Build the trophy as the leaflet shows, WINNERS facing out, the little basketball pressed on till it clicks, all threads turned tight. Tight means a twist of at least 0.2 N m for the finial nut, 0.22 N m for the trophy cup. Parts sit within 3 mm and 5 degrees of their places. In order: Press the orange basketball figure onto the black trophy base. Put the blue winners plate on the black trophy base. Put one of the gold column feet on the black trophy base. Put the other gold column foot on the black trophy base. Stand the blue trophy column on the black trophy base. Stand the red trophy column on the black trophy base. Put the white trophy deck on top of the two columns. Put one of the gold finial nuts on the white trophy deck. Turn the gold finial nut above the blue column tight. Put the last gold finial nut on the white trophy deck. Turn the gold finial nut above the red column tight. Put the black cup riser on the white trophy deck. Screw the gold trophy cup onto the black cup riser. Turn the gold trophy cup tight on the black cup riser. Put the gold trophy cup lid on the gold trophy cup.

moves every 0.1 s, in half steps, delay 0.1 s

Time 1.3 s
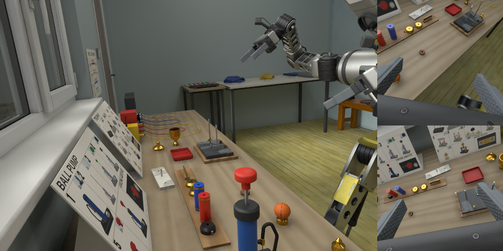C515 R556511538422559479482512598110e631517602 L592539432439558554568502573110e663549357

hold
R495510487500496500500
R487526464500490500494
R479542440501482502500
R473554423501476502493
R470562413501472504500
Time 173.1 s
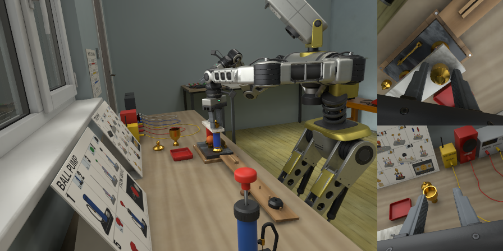C515 R511538617416553492490500600040e586561663 L522580544500600500432500427035e562522483

L500498500500454500500e500492500
L500500500500414500500
L500500500500396500500
L500500500500392500500
L500498500500390500500
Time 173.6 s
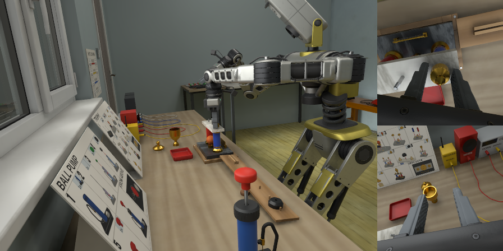C515 R511538617416553492490500600040e587561662 L523580544501600500478500402035e562521483

L500500500500392500500
L500500500500392500500
L500500500500390500500
L500500500500390500500e502486499
L500500500500392500500
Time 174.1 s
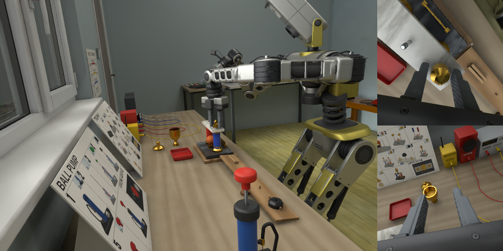C515 R511538617416553492490500600040e587561662 L523580544500600500578500438035e562520483

L500500500500392500500
L500500500500392500500
L500500500500392500500
L500500500500392500500
L500500500498390501500
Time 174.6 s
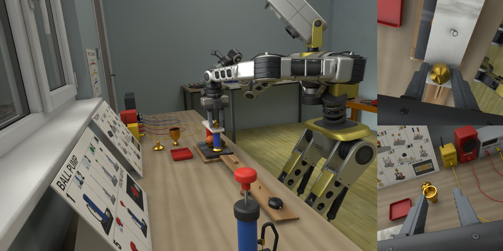C515 R511538617416553492490500600040e586561663 L522580543500600500594500533035e562518483

L500500500498390501500
L500500500500392500500
L500500500501392502500
L500500500501392502500
L500500500500392500500
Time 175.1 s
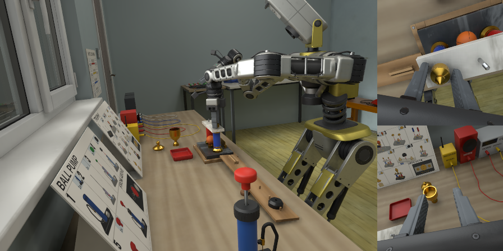C515 R511538617416553492490500600040e586561663 L522580544499600500522500598035e562516484

L500500500500390500500
L500500500500390500500
L500500500500392500500
L499500498500392500500
L500500500500392500500e502484506
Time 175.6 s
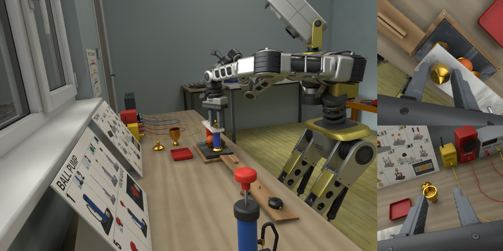C515 R511538617416553492490500600040e586561663 L522580543500600499429500570035e562514485

L500500500500390500500
L500498500500390500500
L500500500500398500500
L500500500500438500500
L500500500500478500500
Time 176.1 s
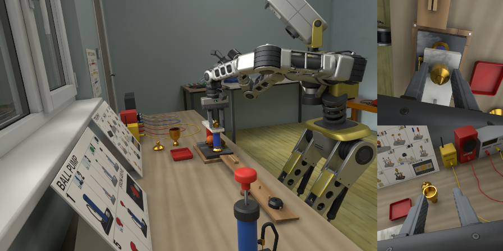C515 R511538617416553492490500600040e586561663 L522580543500600499402500482035e563511486

L500500500
L500500500500500500464
hold
hold
hold
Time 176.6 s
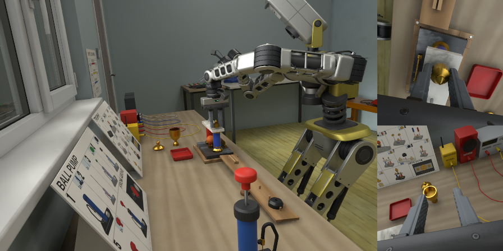C515 R511538617416553492490500600040e586561663 L522580543500600500402500478026e563510486

L500500500500508500500
L500500500500546500500
L500500500500586500500
L500500500500604500500
L500500500500608500500
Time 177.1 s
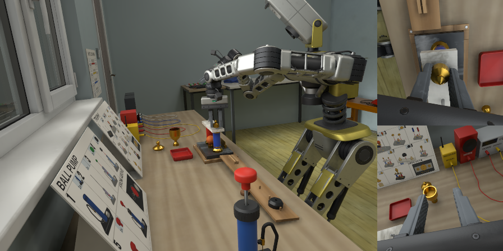C515 R511538617416553492490500600040e586561663 L522580543500600499402500521026e563512485

L500500500500610500500
L500500500500610500500
L500500500500608500500
L500500500500608500500
L500500500500610500500
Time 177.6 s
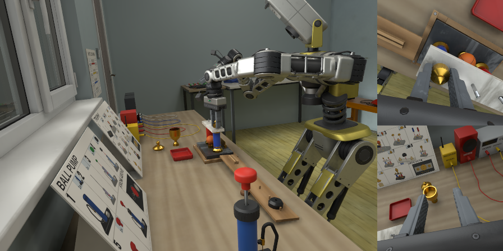C515 R511538617416553492490500600040e586561663 L522580543500600500456500590026e562515484

L500500500500610500500
L500500500500608500500
L500500500500608500500
L500500500500610500500
L500500500500610500500
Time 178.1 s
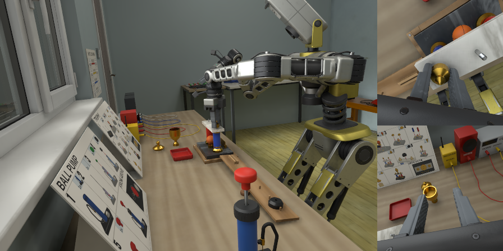C515 R511538617416553492490500600040e586561663 L522580544499600500553500585026e562517483

L500500500498610501500
L500500500498610501500
L500500500500608500500
L500500500500608500500
L500500500498610501500
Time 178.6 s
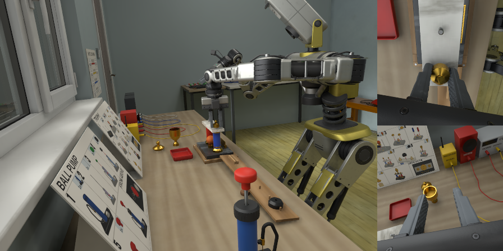C515 R511538617416553492490500600040e586561663 L522580544500600501600500499026e562519483

L500500500500610500500
L500500500500608500500
L500500500500608500500
L500500500500610500500
L500500500500610500500
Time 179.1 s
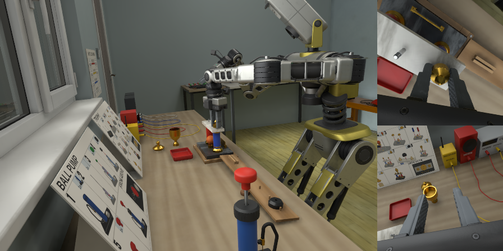C515 R511538617416553492490500600040e586561663 L522580544500600500543500410026e562521483

L500500500500610500500
L500500500500608500500
L500500500500608500500
L500500500500602500500
L500500500500564500500
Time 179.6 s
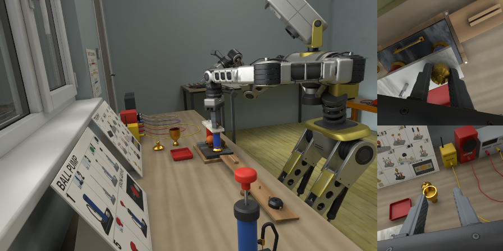C515 R511538617416553492490500600040e586562663 L522580544500600500455500411026e562522483

L500500500500524500500
hold
hold
L500500500500500500510
hold
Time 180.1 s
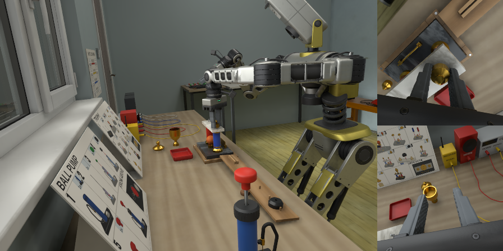C515 R511538617416553492490500600040e586561663 L522580544500600500431500428026e562522483

hold
hold
L500500500500492500500
L500500500500454500500e500494500
L500500500500414500500
L500500500500396500500
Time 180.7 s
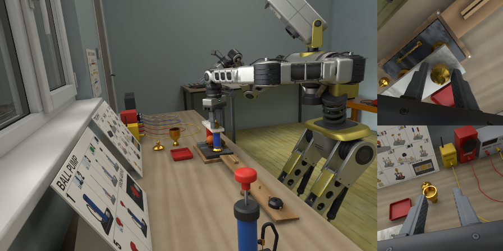C515 R511538617416553492490500600040e587561663 L522580543500600500442500419036e562522483

L500500500500392500500
L500500500500390500500
L500500500500390500500
L500500500500392500500
L500500500500392500500e501486502
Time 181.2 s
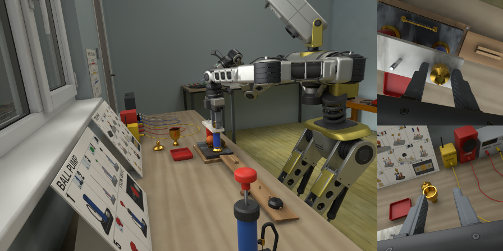C515 R511538617416553492490500600040e587561662 L522580543500600500537500407036e562521483

L500500500500390500500
L500498500500390500500
L500500500500392500500
L500500500500392500500
L500500500500392500500
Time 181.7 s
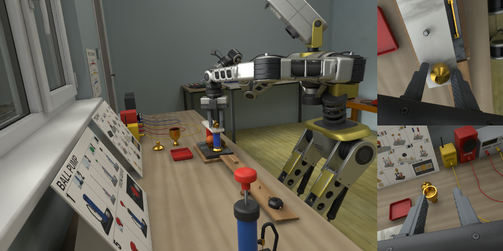C515 R511538617416553492490500600040e586561663 L522580543500600500598500482036e562519483

L500500500501390502500
L500500500501390502500
L500500500500392500500
L500500500500392500500
L500500500500390500500
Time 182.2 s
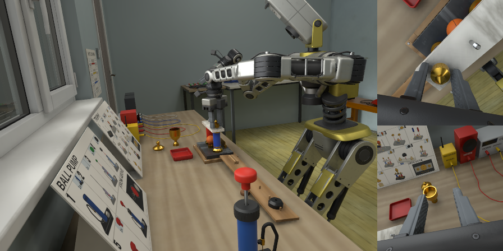C515 R511538617416553492490500600040e586561663 L522580543500600500567500574036e562517483

L500500500500390500500
L500500500500392500500
L500500500500392500500
L500500500500390500500
L500500500500390500500
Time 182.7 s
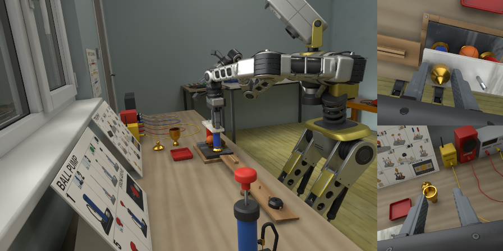C515 R511538617416553492490500600040e586562663 L522580543500600500472500596036e562515484

L500500500500392500500
L500500500500392500500
L500500500500390500500e502484506
L500500500500390500500
L500498500500398500500
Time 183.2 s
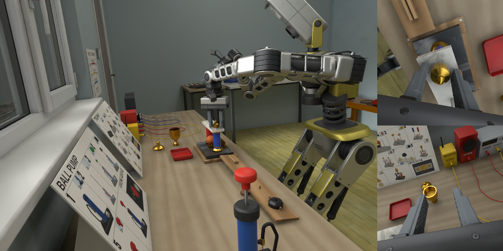C515 R511538617416553492490500600040e586562663 L522581544500600500404500527036e563513485

L500500500500436500500
hold
hold
L500500500500500500464
hold
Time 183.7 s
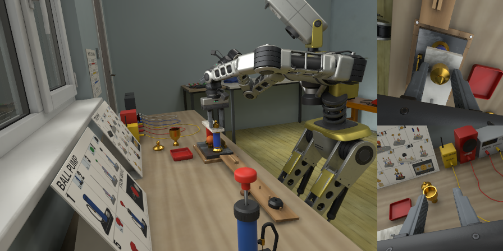C515 R511538617416553492490500600040e586562663 L522580543500600500402500478036e563511486

hold
hold
L500500500500508500500
L500500500500546500500
L500500500500586500500
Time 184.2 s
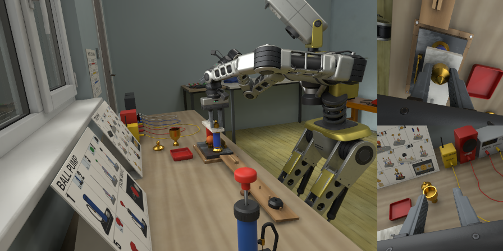C515 R511538617416553492490500600040e586562663 L522580543500600500402500479025e563511486

L500500500500606500500
L500500500500608500500
L500500500500608500500
L500500500500610500500
L500500500500610500500
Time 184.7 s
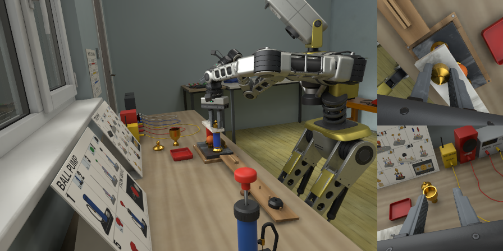C515 R511538617416553492490500600040e586562663 L522580543500600500418500558025e562514485

L500500500500608500500
L500500500500608500500
L500500500500610500500
L500500500500610500500
L500500500500610500500
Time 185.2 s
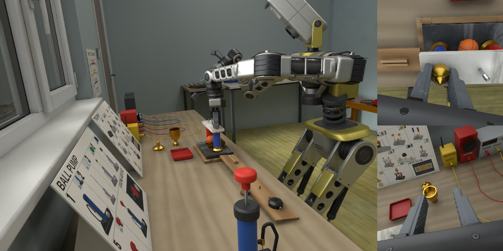C515 R511538617416553492490500600040e586562663 L522580544500600500516500599025e562517484

L500500500500608500500
L500500500498608501500
L500500500498610501500
L500500500500610500500
L500500500500610500500
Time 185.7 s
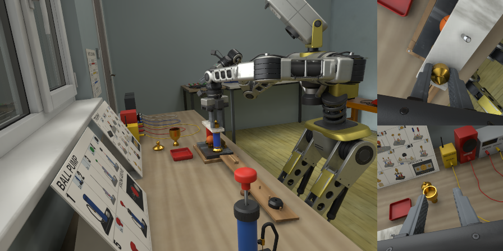C515 R511538617416553492490500600040e586562663 L522581544500600500588500548025e562519483

L500500500500610500500
L500500500500608500500
L500500500500608500500
L500500500500610500500
L500500500500610500500
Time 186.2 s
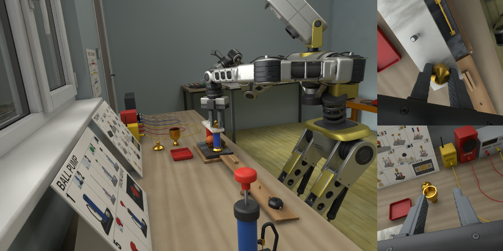C515 R511538617416553492490500600040e586562663 L522581544500600500581500442025e562521483

L500500500500608500500
L500500500500608500500
L500500500500610500500
L500500500500610500500
L500500500500610500500
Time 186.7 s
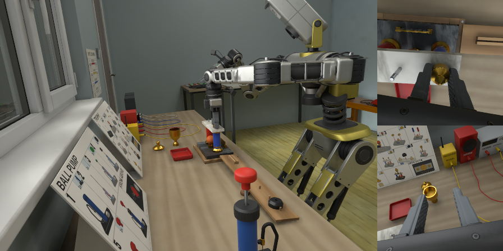C515 R511538617416553492490500600040e586562663 L522581544500600500493500400025e562522483

L500500500500602500500
L500500500500564500500
hold
L500500500500504500500
hold
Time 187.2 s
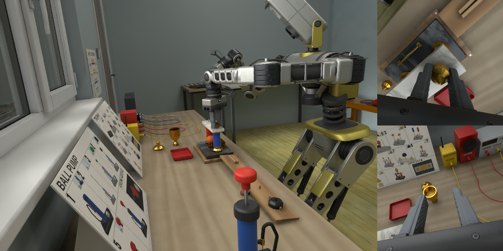C515 R511538617416553492490500600040e586562663 L522581544500600500431500427025e562523483

hold
L500500500500500500511
hold
hold
hold
L500500500500492500500
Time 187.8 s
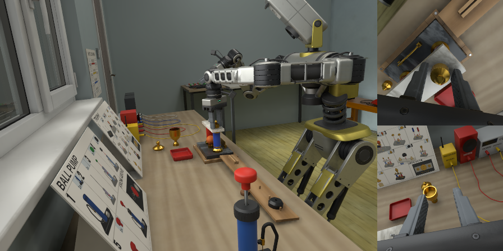C515 R511538617416553492490500600040e586562663 L522581544500600500431500428036e562523483

L500500500500454500500e500492500
L500500500500414500500
L500500500500396500500
L500500500500392500500
L500500500500390500500
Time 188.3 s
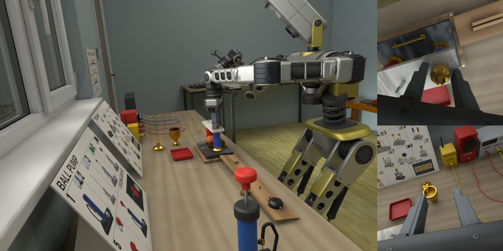C515 R511538617416553492490500600040e587561662 L522581543500600500476500403036e562521483

L500500500500390500500
L500500500500390500500
L500498500500392500500
L500500500500392500500
L500500500500390500500e502488499
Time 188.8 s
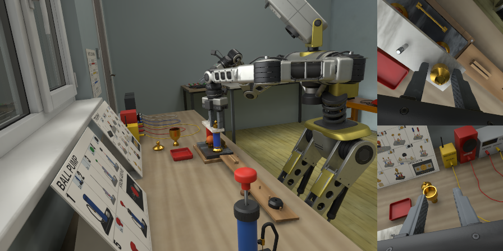C515 R511538617416553492490500600040e587561662 L522581544500600500570500429036e562521483

L500500500500390500500
L500498500500392500500
L500500500500392500500
L500500500500390500500
L500500500500390500500
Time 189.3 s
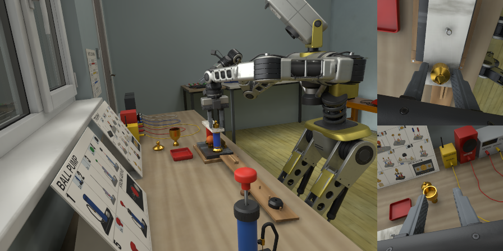C515 R511538617416553492490500600040e586561663 L522580543500600500599500512036e562518483

L500500500500392500500
L500500500498392501500
L500500500498390501500
L500500500501390502500
L500500500501392502500
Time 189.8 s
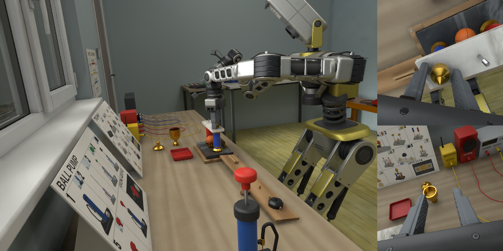C515 R511538617416553492490500600040e586561663 L522581543500600499542500591036e562517484

L500500500500392500500
L500500500500390500500
L500500500500390500500
L500500500500392500500e501488504
L500500500500392500500
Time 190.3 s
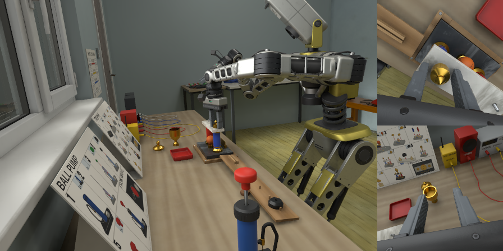C515 R511538617416553492490500600040e586562663 L522581543500600500436500577036e562515484

L500500500500390500500
L500500500500390500500
L499500498500398500500
L500500500500436500500
hold
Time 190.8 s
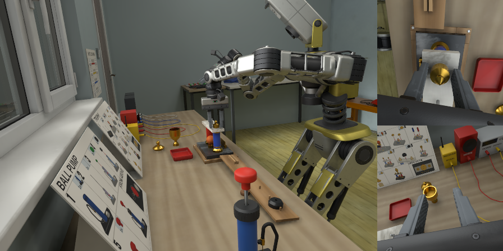C515 R511538617416553492490500600040e587561663 L522581543500600499401500488036e563512485

hold
L500500500500500500464
hold
hold
hold
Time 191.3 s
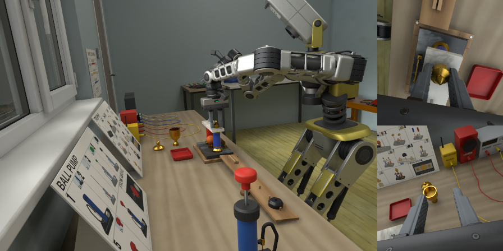C515 R511538617416553492490500600040e586561663 L522581543500600499402500478025e563512485

L500500500500508500500
L500500500500546500500
L500500500500586500500
L500500500500604500500
L500500500500608500500
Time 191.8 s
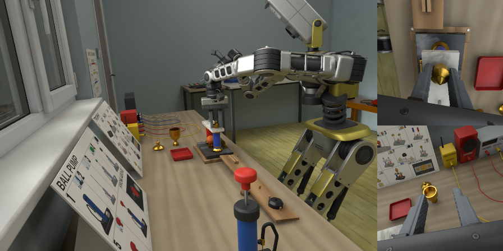C515 R511538617416553492490500600040e586561663 L522581543500600499401500511025e563513485

L500500500500610500500
L500500500500610500500
L500500500500610500500
L500500500500608500500
L500500500499608498500
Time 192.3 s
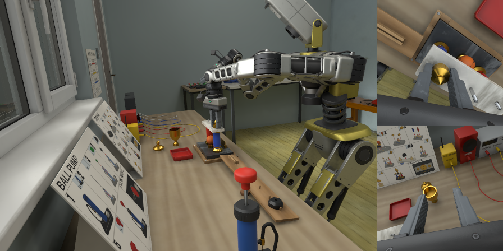C515 R511538617416553492490500600040e586561663 L522581543499600500457500590025e562516484

L500500500499610498500
L500500500500610500500
L500500500500608500500
L500500500500608500500
L500500500500610500500
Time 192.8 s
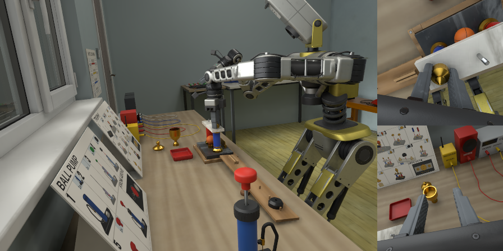C515 R511538617416553492490500600040e586561663 L522581544500600500554500584025e562518483

L500500500500610500500
L500500500500610500500
L500500500500608500500
L499500498500608500500
L499500498500610500500
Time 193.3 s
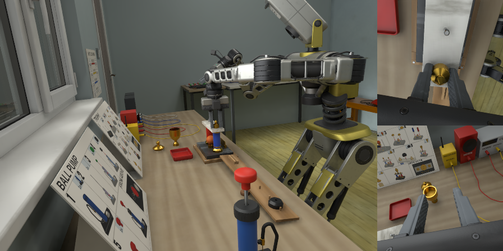C515 R511538617416553492490500600040e586561663 L522581544500600501600500499025e562520483

L499500498500610500500
L500500500500608500500
L500500500500608500500
L500500500500610500500
L500500500500610500500e502494499
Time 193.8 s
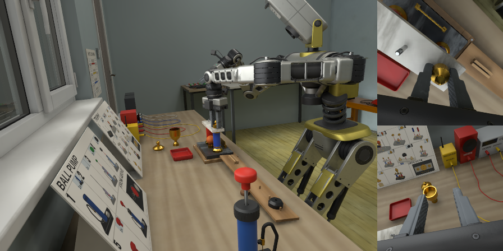C515 R511538617416553492490500600040e586561663 L523581544500600500552500415025e562521483

L500500500500610500500
L500500500500610500500
L500500500500608500500
L500500500500602500500
L500500500500564500500
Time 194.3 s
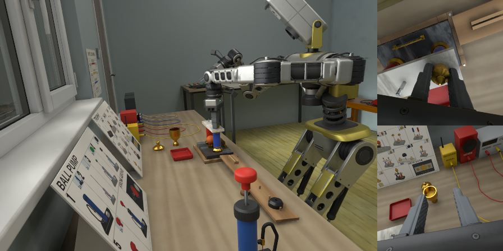C515 R511538617416553492490500600040e586562663 L523581543501600500463500407025e562521483

L500500500500524500500
hold
hold
L500500500500500500511
hold
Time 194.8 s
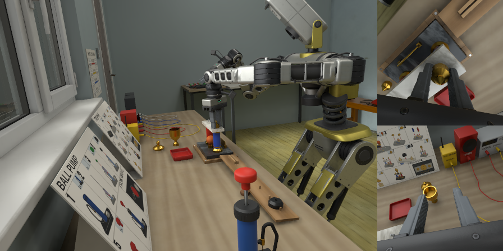C515 R511538617416553492490500600040e586562663 L522581543500600500431500428025e562522483

hold
hold
L500500500500492500500
L500500500500454500500
L500500500500414500500
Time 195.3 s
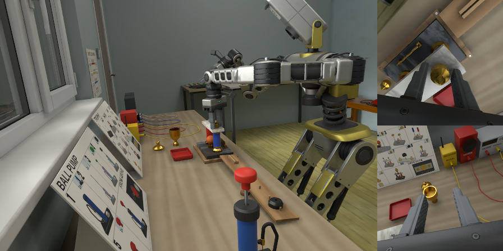C515 R511538617416553492490500600040e586562663 L523581543500600500432500426036e562522483

L500500500500394500500
L500500500500392500500
L500500500500392500500
L500500500500390500500
L500500500500390500500
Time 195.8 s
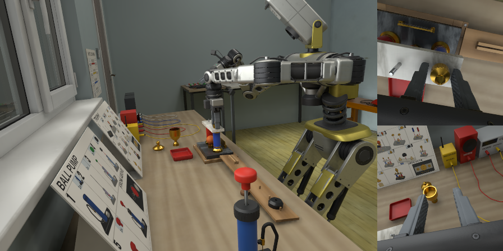C515 R511538617416553492490500600040e586562663 L522581544500600500527500404036e562521483

L500500500500392500500
L500500500500392500500
L500500500501390502500
L500500500501390502500
L500500500500392500500
